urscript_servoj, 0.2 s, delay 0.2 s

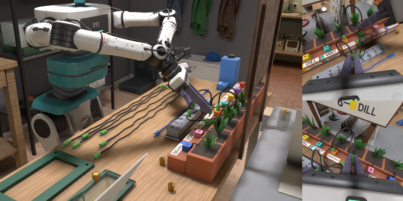R joints 101 33 -112 84 65 -39 53, 706 -137 980, 70 20 -69, 28 -96 0, 12. L joints 95 20 -108 96 47 -51 74, 611 -21 940, 66 -29 -70, -41 -91 0, 11. Torso joints 362. Base. Camera 943 -1114 1412, -39 84 -38, 90 43 2
servoj([1.7686, 0.5701, -1.9628, 1.4678, 1.1261, -0.6871, 0.9312]) # right
rq_move(231) # right
servoj([1.6553, 0.3418, -1.8849, 1.6715, 0.8184, -0.8859, 1.2937]) # left
rq_move(232) # left
set_torso([0.362])
set_base([0.000, 0.000, 0.0000])

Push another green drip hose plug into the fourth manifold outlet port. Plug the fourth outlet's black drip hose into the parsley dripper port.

servoj([1.7416, 0.5764, -1.9634, 1.4806, 1.0619, -0.6714, 0.9792]) # right
rq_move(255) # right
servoj([1.6444, 0.3452, -1.9128, 1.6803, 0.7593, -0.8662, 1.3438]) # left
rq_move(254) # left
set_torso([0.359])
set_base([0.000, 0.000, 0.0004])
